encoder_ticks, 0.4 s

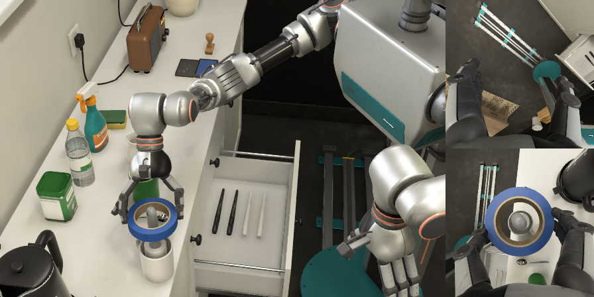R joints 68 3 -49 70 60 -87 76, 738 32 672, 20 45 -87, 91 -40 0, 102, tips 0 -61 145, 23 59 147, 0 59 147, -23 88 141. L joints -17 123 15 94 -58 83 -79, 478 465 813, 0 0 -100, 0 -100 0, 126, tips 0 76 145, 23 -74 147, 0 -74 147, -23 -74 147. Torso joints 704. Base. Camera 979 910 1625, -33 -69 -65, -90 43 0
2822,2078,1494,2847,2728,1057,2908,102,0,-61,145,23,59,147,0,59,147,-23,88,141,1853,3453,2214,3117,1384,2993,1154,126,0,76,145,23,-74,147,0,-74,147,-23,-74,147,704,0,0,2048

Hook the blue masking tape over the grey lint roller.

2770,2086,1462,2834,2709,1123,2886,87,0,-28,144,23,32,147,0,33,147,-23,88,141,1854,3453,2214,3117,1384,2994,1155,126,0,76,145,23,-74,147,0,-74,147,-23,-74,147,704,0,0,2048
